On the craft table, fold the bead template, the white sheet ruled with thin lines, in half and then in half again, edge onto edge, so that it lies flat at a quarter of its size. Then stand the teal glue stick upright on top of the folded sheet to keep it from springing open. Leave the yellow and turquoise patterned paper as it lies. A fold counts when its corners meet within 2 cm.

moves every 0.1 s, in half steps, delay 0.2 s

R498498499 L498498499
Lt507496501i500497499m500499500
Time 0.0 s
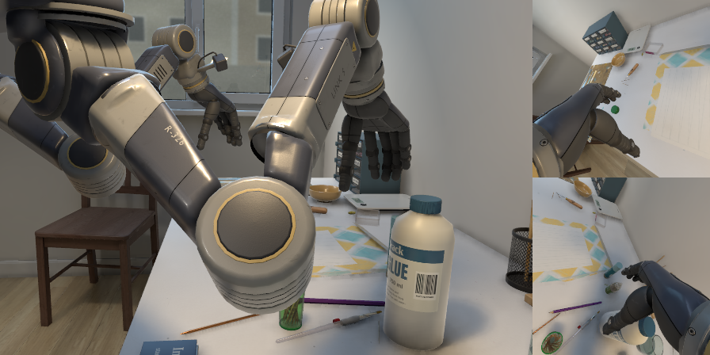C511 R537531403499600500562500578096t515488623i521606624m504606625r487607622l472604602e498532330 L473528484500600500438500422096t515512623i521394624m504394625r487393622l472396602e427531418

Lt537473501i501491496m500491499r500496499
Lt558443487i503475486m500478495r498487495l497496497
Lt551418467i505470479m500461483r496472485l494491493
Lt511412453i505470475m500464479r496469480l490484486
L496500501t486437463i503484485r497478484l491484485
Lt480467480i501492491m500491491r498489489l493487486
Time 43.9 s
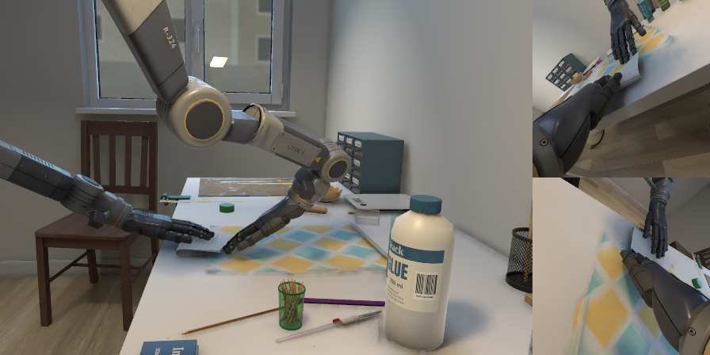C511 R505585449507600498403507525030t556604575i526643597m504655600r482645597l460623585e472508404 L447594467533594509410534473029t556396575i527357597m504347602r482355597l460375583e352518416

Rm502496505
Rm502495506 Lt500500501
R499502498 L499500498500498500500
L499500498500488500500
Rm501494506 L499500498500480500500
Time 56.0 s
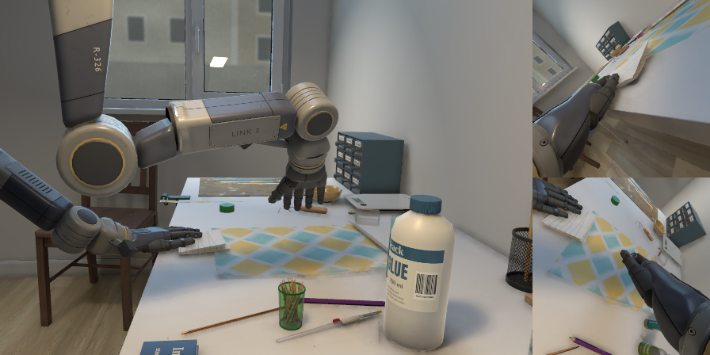C511 R514557429502600492503508600030t556604575i527643597m504653602r482645597l460623585e446521380 L447598465529589534442545432028t550395574i527356597m504346602r482355597l460375583e352520426

Lt500500501
Lr501501500
Lt501501500
hold
Rt510492504i499495505m500498502r500500501 Lm500503502
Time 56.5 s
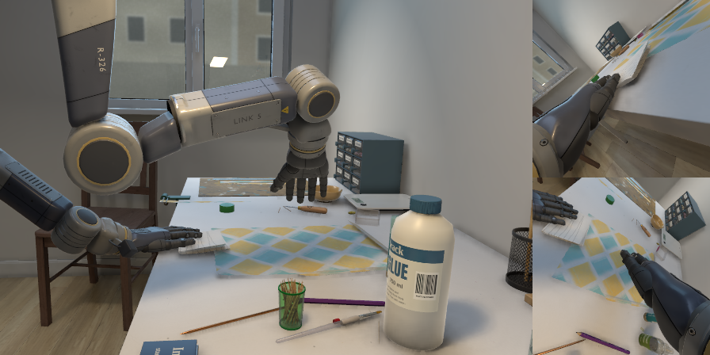C511 R513555428499599489506511599030t556604575i527643597m504653602r482645597l460623585e447520381 L447598465529589534442545432029t552395575i527356597m504346602r483356597l460375583e352520426

Rt522467520i497485515m500487511r501495506l501499502 Lt499500500i500501500r500501502
Rt514438538i496476520m500470519r503484515l503495506 Lt501500500
Rt481415545i496469521m500465518r504476518l507489512 Li500501500m500502502r499500501
Rt442413531i497477513m500467512r504471517l509488512
Ri498486507r502482509l508486511
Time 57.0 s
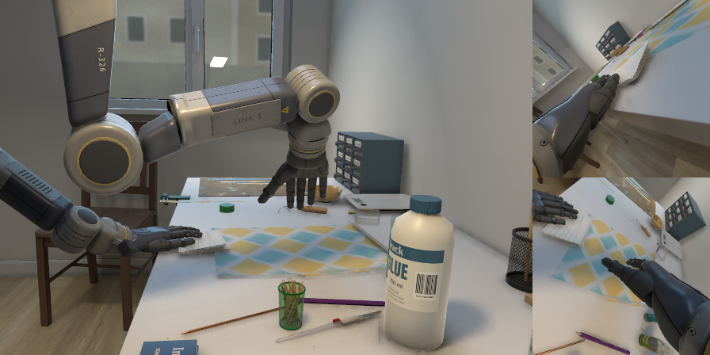C511 R513555428499599490506511599051t577563601i523625614m504632618r484635607l462620589e447520381 L447598466529589534442545432028t551395574i527357596m505347602r483356598l460375583e352520426

Rt465469499r501486505l505491506 Lt499500500i500501501
Rt487489497
Rl501498502 Li499501502
Rl501500501 Lt499499501
Lm500502503
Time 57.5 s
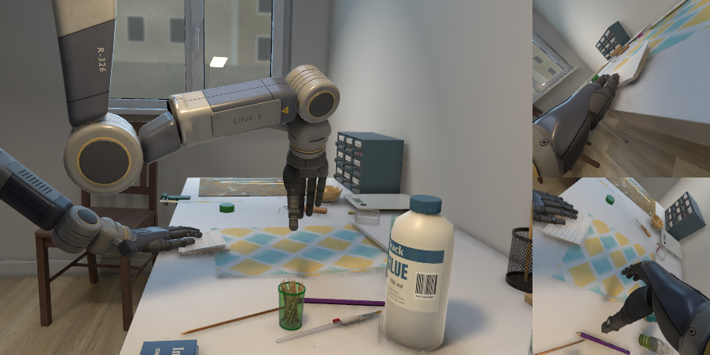C511 R513555428499599490506511599096t517489623i521606624m505607626r487608621l471605601e447520381 L447598465529590534442545432028t550395574i527357596m505347601r483355597l460375583e352520426

Rt499500500 Lt500500501
R504498499499504498500t499510501i500491501m499494499r500493501l500496502 Lm500502503
R516494500499512498500t499512501i500485501m499488499r500487501l500491505 Lt498500500
R530490502501520496500t500513501i500486501m500489500r500487500l500490505 Lt501501500i500501501
R540488503500528494500t500512500i500488500m500487500r500489500l500489504 Lt503501500
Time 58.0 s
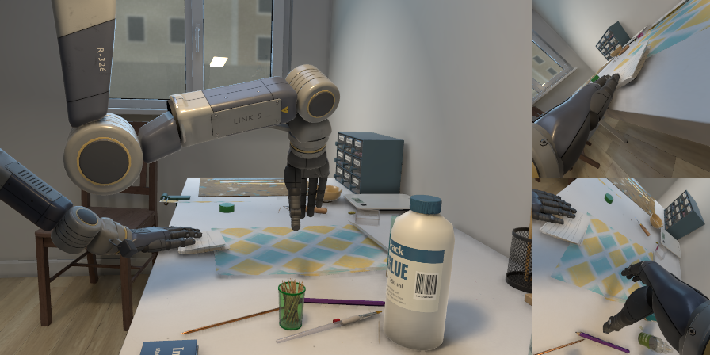C511 R515554428499599489510511599088t515496624i521597625m504601625r487601622l472599605e447520382 L447598465529589534442545432028t550394575i526357597m504347602r482355598l460375583e352520426

R547488504500534494500t500512500i500495500m500487500r500489500l500490502 Lt504502500
R549486503500534492500t500505500i500496500m500489500r500495500 Lt503501500i500501501
R548486501498534492500t500505500i500495500m500495500r500495500l500497500 Lt501501500
R549486503498534492500t500506500i500496500r500496500 Lt501500500i500501501
R549486503500536492500t500499500i500499500m500499500r500499500 Lt499500500
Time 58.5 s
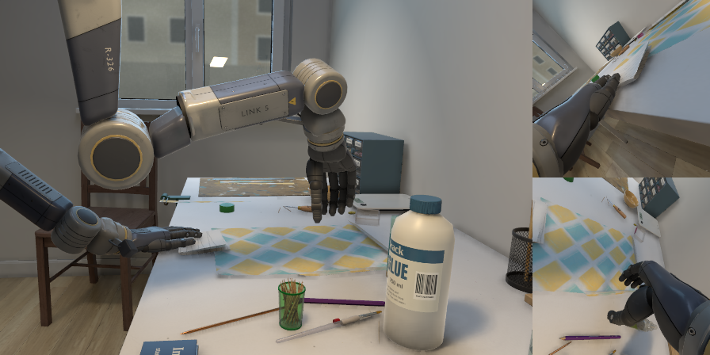C511 R527551429502599489537510592062t515509624i521586625m504584625r487587622l472586609e449519386 L447598465529589534442545432029t552395574i527357597m505347602r482355598l460375583e352520426

R547486504500536492500t500506500i500497500m500497500r500498500 Lt498499500
R547486504500534492500t500499500i500499500m500499500 Lt499500500
R549486503500534492500 Lt499500500i500500501
R549486503500534492500 Lt500500501
R549484503500534492500 Lt499500501
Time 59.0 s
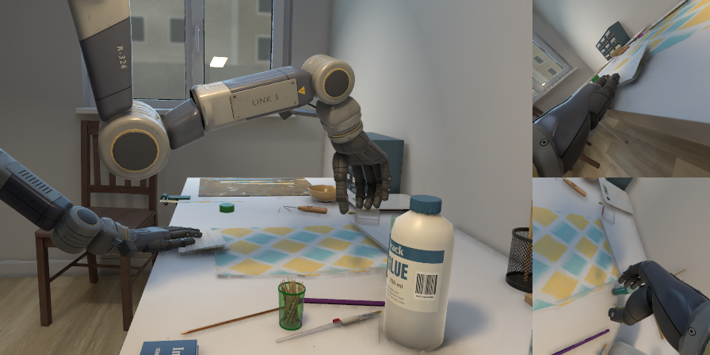C511 R541548430504599487566507574054t515513625i521582625m504582625r487584622l472585609e453517393 L447598465529589534442545432028t551395574i527357597m504347602r482355598l460375583e352520426

R549484503498534492500 Lt500500501
R547486504498534494500
R545488504500532494500
R540488503500528492500
R530490502498522494500e512482528 Li501501500r501500500
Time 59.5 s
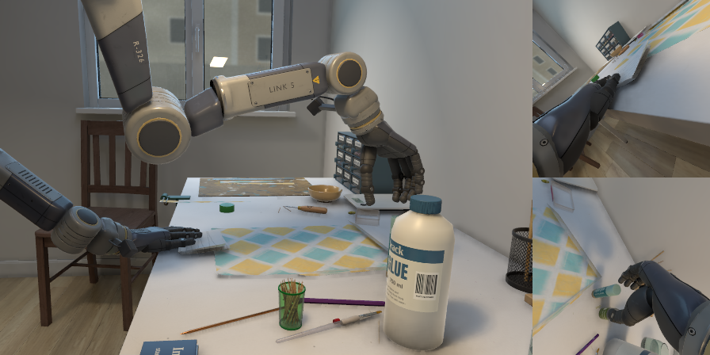C511 R555544431505599485587503549056t515512624i521582625m504583625r487583622l472585609e458513402 L447598465529589534442545432029t552395575i527356597m504347602r482355598l460375583e352520426

R513494501 Lt500500499
R500496500499502498500
R498498499
Lt501501500
R498504499 Lt500500501
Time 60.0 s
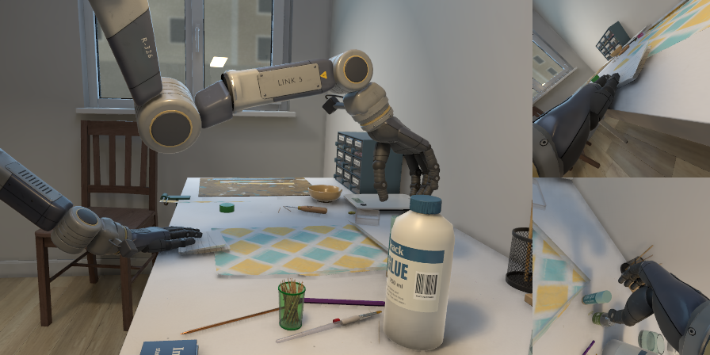C511 R561543431506598484593500537056t515512624i521582625m504583625r487583622l472585609e461509407 L447598465529589534442545432028t551395574i527357596m505347602r483355597l460375583e352520426

R498514501 Lt499500501i499500500
R498528501
R498540501 Lt500500501
R498546501 Li500500501r499501501
R498546501
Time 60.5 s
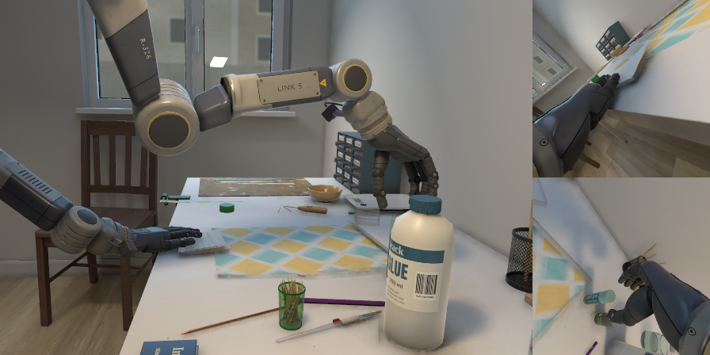C511 R561547432507598484593500537056t515512624i521582625m504583625r487583622l472585609e461510406 L447598465529589534442545432028t551395574i527356596m504346602r483355597l460375583e352520426

R498544501 Lt498500500
R498544501
R498542501
R498536499 Lt502501500
R499526498 Li500501500
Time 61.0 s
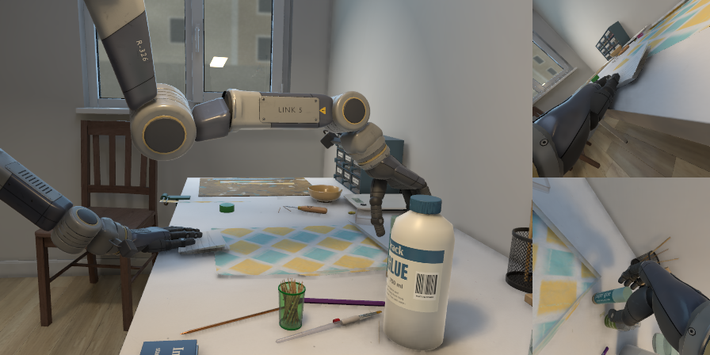C511 R561561432506598484593500537056t515512624i521582625m504583625r487583622l472585609e460512403 L447598465529589534442545432028t551395574i527356597m504346602r482355597l460375583e352520426

hold
R498500501 Lt501501500
Lt500500501
Lt499500501
Rt500505500i500495500m500495500r500495500l500495500 Lt499500501
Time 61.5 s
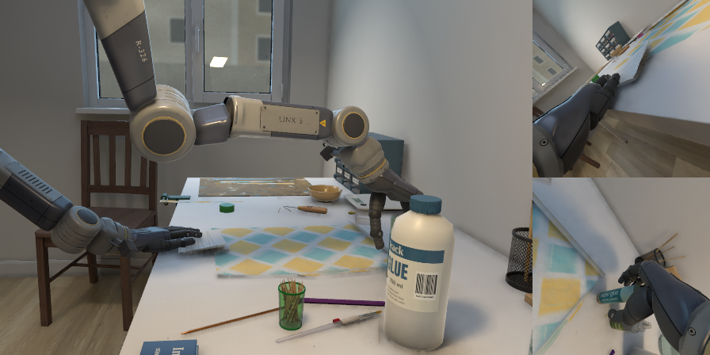C511 R561565432507598484593500537056t515512624i521582625m504583625r487583622l472585609e461512402 L447598465529589534442545432028t551395574i527357596m505347602r482355598l460375583e352520426

Lt499500500i499500501
Ri500495500m500495500r500495500l500495500
Rt500504500i500495500m500495500r500495500l500495500 Li500500501r501500500
Rt500504500i500495500m500495500r500495500l500495500
Rt500504500i500495500m500495500r500495500l500495500
Rt500504500i500495500m500495500r500495500l500495500
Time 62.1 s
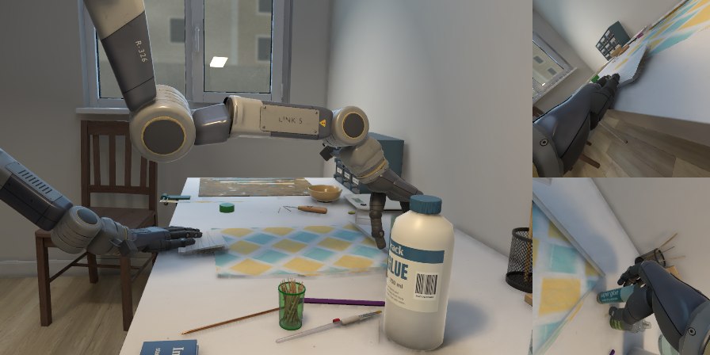C511 R561565432507598484593500537045t515517624i521576625m504577625r487577622l472579609e460512402 L447598465529589534442545432029t551395574i526356597m504347602r482355597l460375583e352520426

Rt500504500i500495500m500495500r500495500l500495500 Li500500499
Rt500504500i500495500m500495500r500495500l500495500 Lm500503502
Rt500505500i500495500m500495500r500494500l500495500 Li500501500
Rt500505500i500494500m500495500r500494500l501495500
Rt500505500i500494500m500495500r500494500l501495500 Li500500501m500503503
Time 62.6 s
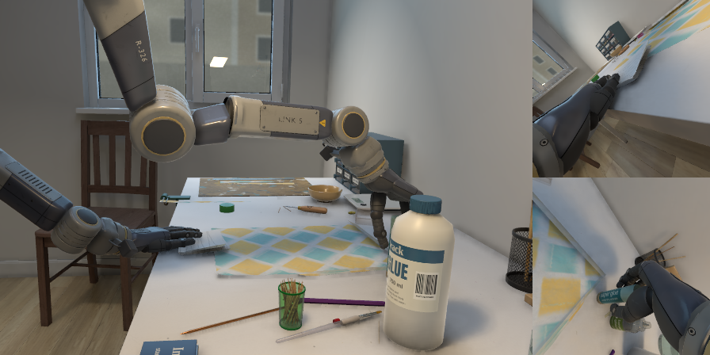C511 R561565432507598484593500537031t515522625i521568626m504569625r487569622l472571609e460512402 L447598465529589534442545432029t551395574i527356596m504347602r483355597l460375583e352520426

Rt500501500i500499500m500495500r500494500l500495500 Lm500503504
Rt500503499i500498499m500499500r500495500l500494500 Lr500501501
Rt501513497i500494498m500499499
Rt501519495i500490497m500497498 Li500500499r499501501
Lr499500501
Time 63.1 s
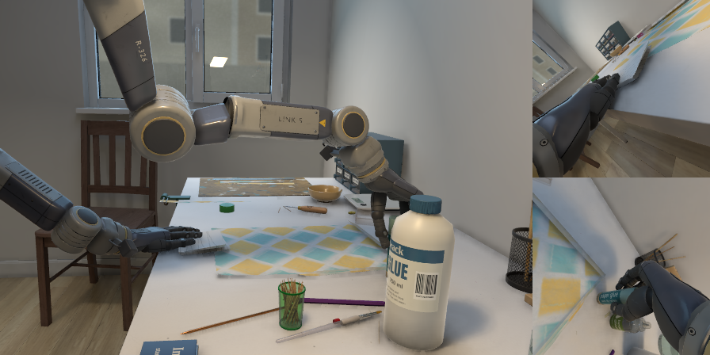C511 R561565432507598484593500537024t515525625i521564626m504563626r487560622l472563609e460512402 L447598465529590534442545432029t551395574i527356596m504347602r483355597l460375583e352520426

Rt501517495i499489497m500494498r500499500l500499500 Li500501500
hold
Rt502517495i499488496 Lm500503503
Rm501493497
R499494498t502518495i500487496 Lr500501500
